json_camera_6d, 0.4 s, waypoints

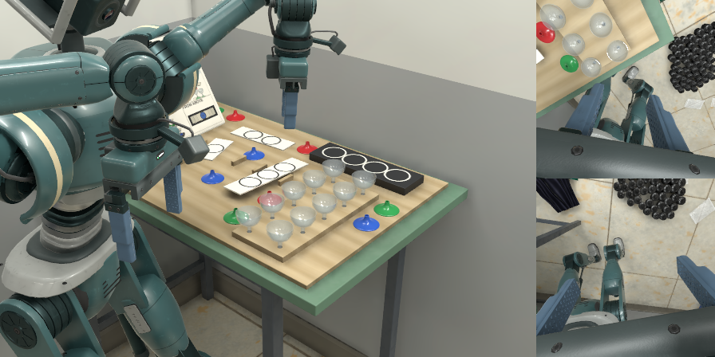R -150 62 838, 2 88 48, -36 45 -82, 110. L 38 -116 1211, -4 88 47, 5 47 -88, 49. Base. Camera 807, -1 -88 -48
{"right": {"position": [-0.150, 0.062, 0.838], "rotation": [0.933, 0.159, -0.323, -0.360, 0.450, -0.817], "gripper": 0.110}, "left": {"position": [0.038, -0.116, 1.211], "rotation": [0.998, 0.011, 0.063, 0.051, 0.469, -0.882], "gripper": 0.049}, "base": [0.000, 0.000, 0.000]}

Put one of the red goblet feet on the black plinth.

{"right": {"position": [-0.150, 0.061, 0.838], "rotation": [0.933, 0.159, -0.323, -0.360, 0.449, -0.818], "gripper": 0.110}, "left": {"position": [0.017, -0.106, 1.364], "rotation": [0.871, -0.133, 0.474, 0.483, 0.408, -0.774], "gripper": 0.032}, "base": [0.000, 0.000, 0.000]}
